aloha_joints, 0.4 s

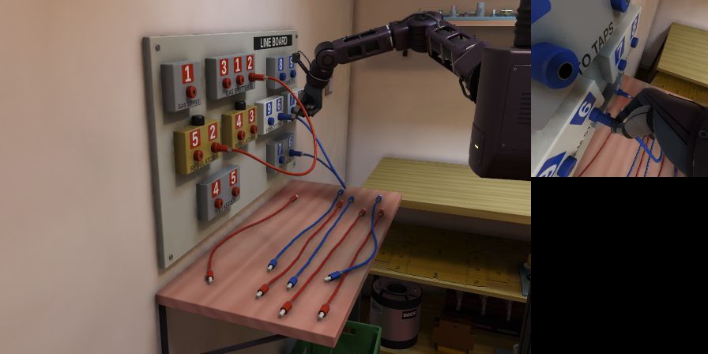R joints -45 116 28 84 93 -56 128, 534 -454 280, 53 37 -76, -12 -86 -50, 0, tips 11 35 105, 14 43 106, 5 38 52, -8 36 47, -18 35 43. Torso joints 822. Base. Camera 298 962 547, 21 -93 -30, -98 -22 0
[-0.781, 2.033, 0.490, 1.460, 1.621, -0.969, 2.241, 0.00, 0.011, 0.035, 0.105, 0.014, 0.043, 0.106, 0.005, 0.038, 0.052, -0.008, 0.036, 0.047, -0.018, 0.035, 0.043, 0.822, 0.000, 0.000, 0.000]

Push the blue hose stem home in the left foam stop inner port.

[-0.724, 1.996, 0.469, 1.518, 1.578, -0.987, 2.268, 0.00, 0.016, 0.066, 0.088, 0.020, 0.014, 0.088, 0.005, 0.038, 0.052, -0.008, 0.036, 0.047, -0.018, 0.035, 0.043, 0.822, 0.000, 0.000, 0.001]
